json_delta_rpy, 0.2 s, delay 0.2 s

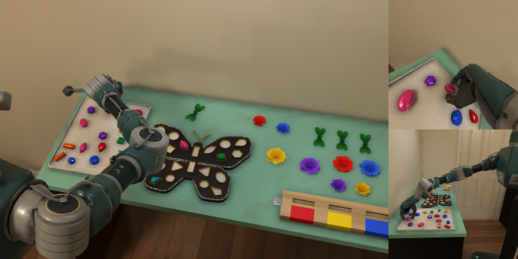R 640 176 800, 3 1 -100, 88 47 3, 17, tips 16 24 124, 15 69 125, 7 44 74, -10 40 66, -22 39 60. Base. Camera -218 -618 1967, 57 31 -76, 44 -90 -4

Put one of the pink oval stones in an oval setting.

{"arm": {"position": {"x": -0.6, "y": 0.2, "z": 0.1}, "rotation": {"roll": 0.1, "pitch": 0.1, "yaw": -0.5}, "grip": 0.08, "thumb": {"thumb_x": -0.9, "thumb_y": 2.1, "thumb_z": 0.1}, "index": {"index_x": 0.1, "index_y": -4.5, "index_z": 0.1}}}
